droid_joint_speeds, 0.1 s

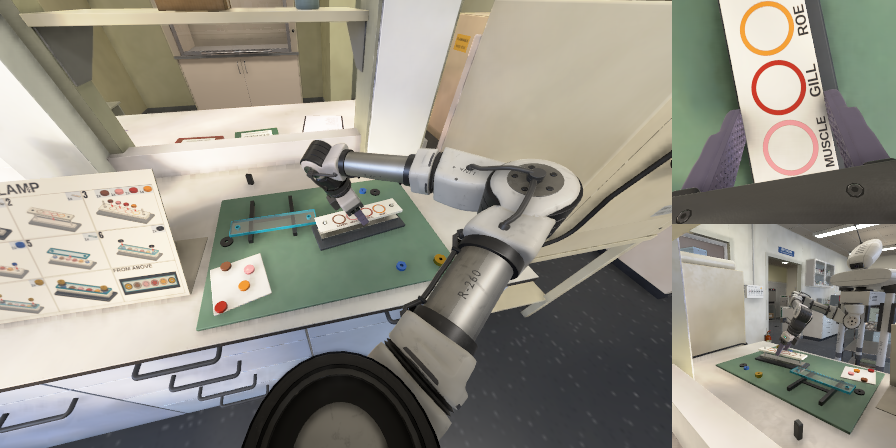R joints 49 110 -94 112 -96 98 128, 735 -41 71, 19 -46 -87, -92 -39 1, 59. Torso joints 624. Base. Head 3 46. Camera 251 4 517, 70 3 -71, 5 -100 0

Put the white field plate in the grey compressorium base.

[-0.03, -0.02, -0.04, 0.01, -0.03, -0.01, 0.04, 0.55, 0.000, 0.000, 0.000, 0.00, 0.00, 0.00]
